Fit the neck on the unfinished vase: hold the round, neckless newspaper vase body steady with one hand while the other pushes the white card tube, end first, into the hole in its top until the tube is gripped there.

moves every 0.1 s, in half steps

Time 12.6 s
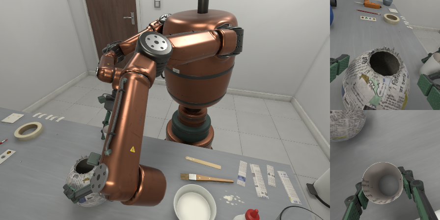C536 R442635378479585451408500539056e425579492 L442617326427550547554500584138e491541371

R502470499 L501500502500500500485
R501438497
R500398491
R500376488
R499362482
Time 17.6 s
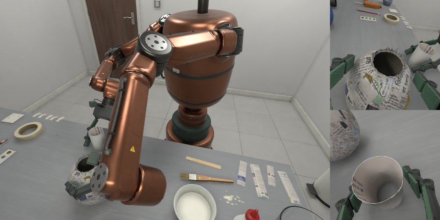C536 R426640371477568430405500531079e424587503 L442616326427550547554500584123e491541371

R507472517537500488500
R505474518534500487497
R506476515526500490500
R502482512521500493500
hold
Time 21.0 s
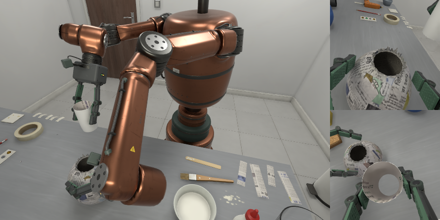C536 R432591359484585450405500531056e426552479 L442616326427550547554500584120e491541371

R525456422
R515474453
hold
hold
hold
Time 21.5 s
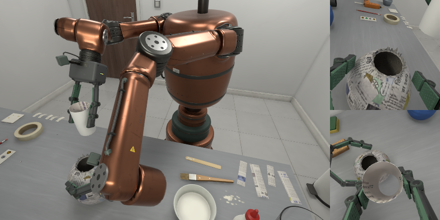C536 R435586351483585449405500531056e433547469 L442616326427550547554500584120e491541371

R500500500 L501500502
hold
R503500485
R508500457 L501496502
R514502423 L500494500
R521502399
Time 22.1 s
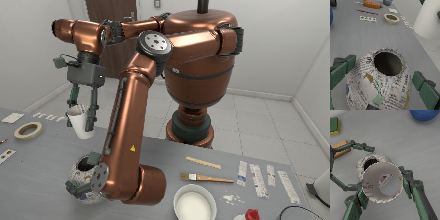C536 R435586346484585450405500531056e438545464 L442616326427550547554500584119e491540371

R521504391
R519502404
R514502428
R509502458
hold
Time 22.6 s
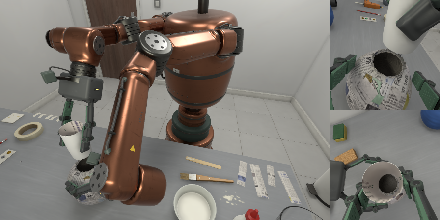C536 R439587328484585450405500531056e462539447 L442616326427550547554500584119e491540371

hold
hold
L501500502
hold
R503512501494500501500
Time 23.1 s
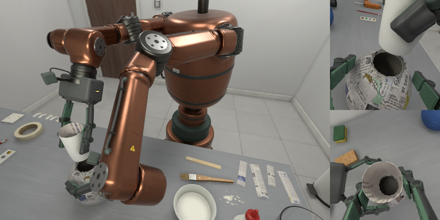C536 R439588327483585449405500531056e463539446 L442616326427550547554500584119e491540371

R506528503489500504500 L501502502
R507544505484500504500
R507550508484498504500
R506544506488498502500
R505532504
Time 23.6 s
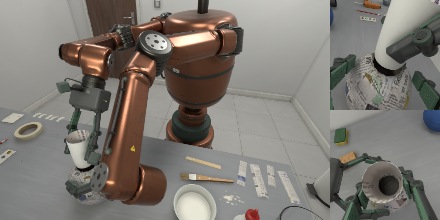C536 R440595328481579442405500531056e451548453 L442616326427550547554500584120e491540371

R504520502
R501512502
R502510503
R502508503
R500508504502500499500
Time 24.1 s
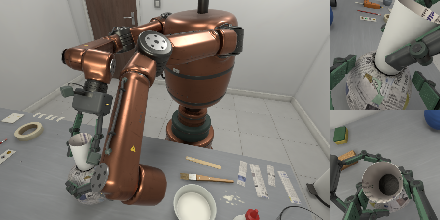C536 R441599328481578441405500531056e450551454 L442616326427550547554500584120e491540371

R498506501506500499500
R497506495511500496500
R496504489519500494500
R499504489518500495500
L500500500
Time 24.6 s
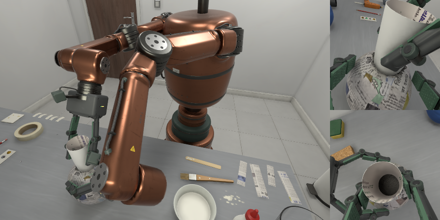C536 R440600327484584448405501530056e460547448 L442616326427550547554500584120e491540371

hold
hold
hold
hold
hold
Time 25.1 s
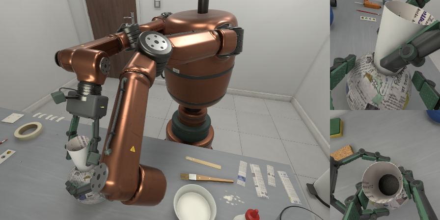C536 R440600326484585449405500531056e462546446 L442616326427550547554500584119e491541371

R501504502
R500508500
R500514500
R501514502
R501514502
